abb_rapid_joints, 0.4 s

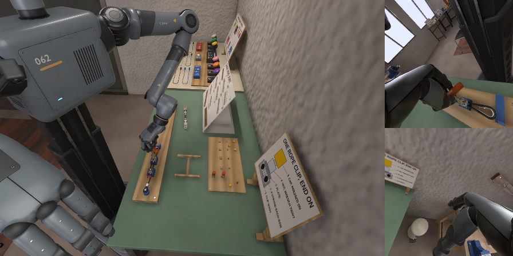R joints 27 51 8 138 55 -115 40, 477 -282 532, 0 0 -100, 100 0 0, 96, tips 17 -13 122, 29 106 123, 6 107 125, -18 107 121. L joints 60 76 -118 138 61 -20 -36, 238 129 133, 1 0 -100, 33 95 0, 9, tips 16 -34 124, 25 -60 125, 6 -58 124, -13 -42 56. Torso joints 863. Base. Camera 671 -299 794, -34 65 -68, 88 47 2
T_ROB_R: MoveAbsJ [26.5,50.5,7.6,137.7,54.7,-115.1,40.0], vmax, fine, tool0;
T_ROB_R: g_MoveTo 96.0;
T_ROB_R: Set_thumb [16.8,-12.7,121.9];
T_ROB_R: Set_index [29.1,106.0,123.5];
T_ROB_R: Set_middle [5.6,107.0,124.6];
T_ROB_R: Set_ring [-18.0,106.8,121.1];
T_ROB_L: MoveAbsJ [59.8,75.7,-117.9,138.2,60.5,-19.6,-36.3], vmax, fine, tool0;
T_ROB_L: g_MoveTo 8.6;
T_ROB_L: Set_thumb [16.1,-33.6,123.7];
T_ROB_L: Set_index [24.6,-59.6,125.2];
T_ROB_L: Set_middle [5.6,-57.6,124.2];
T_ROB_L: Set_ring [-13.5,-42.1,56.3];
Set_torso [863.4];
Set_base [0.0,0.0,0.0];

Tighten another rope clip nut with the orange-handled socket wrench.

T_ROB_R: MoveAbsJ [26.6,50.5,7.5,137.8,54.8,-115.2,40.1], vmax, fine, tool0;
T_ROB_L: MoveAbsJ [74.3,65.2,-122.2,134.3,92.0,-27.8,-71.3], vmax, fine, tool0;
T_ROB_L: g_MoveTo 0.0;
T_ROB_L: Set_thumb [19.3,-54.6,116.7];
T_ROB_L: Set_index [23.7,-47.2,121.1];
T_ROB_L: Set_middle [5.6,-49.5,120.4];
T_ROB_L: Set_ring [-13.3,-41.8,57.0];
Set_base [0.0,0.2,0.0];
